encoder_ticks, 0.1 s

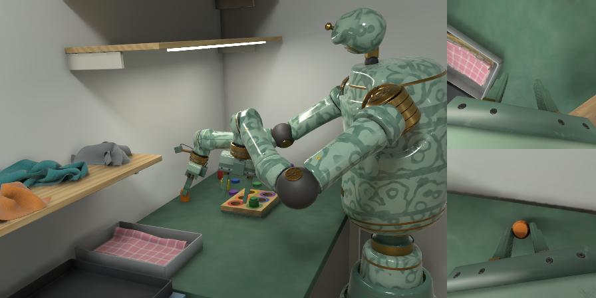R joints 61 12 -36 54 53 -86 42, 696 -205 41, 42 3 -91, 6 -100 0, 33. L joints 65 36 -57 117 110 -136 26, 470 164 151, 21 0 -98, -98 0 -21, 51. Torso joints 311. Base. Camera 331 1336 579, 13 -96 -24, -99 -12 -5
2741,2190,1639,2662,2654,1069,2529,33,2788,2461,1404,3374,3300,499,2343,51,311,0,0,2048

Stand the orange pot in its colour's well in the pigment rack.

2732,2199,1647,2708,2667,1026,2556,27,2788,2461,1404,3375,3300,499,2344,51,311,0,0,2048
